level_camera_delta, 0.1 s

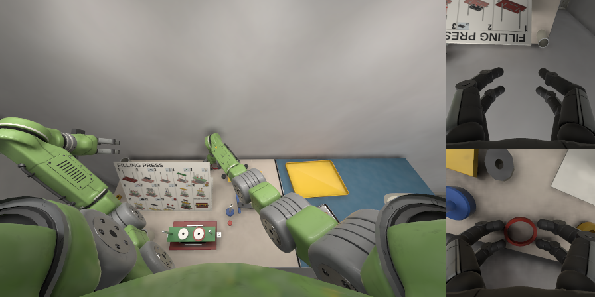R -46 842 439, 0 100 0, -93 0 -36, 49, tips 18 -33 132, 18 33 132, -18 33 132, -18 -33 132. L -458 484 331, -1 87 50, -100 -1 -1, 58, tips 19 37 147, 18 -37 147, -18 -37 146, -18 37 147. Base. Camera 1682, 0 83 56, 100 0 0

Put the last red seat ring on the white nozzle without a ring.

R500500500500500500484t500510498i500490499m500490499r500511499 L500500500500500500501t499500499i500499500m500500501r500500500 B500500500
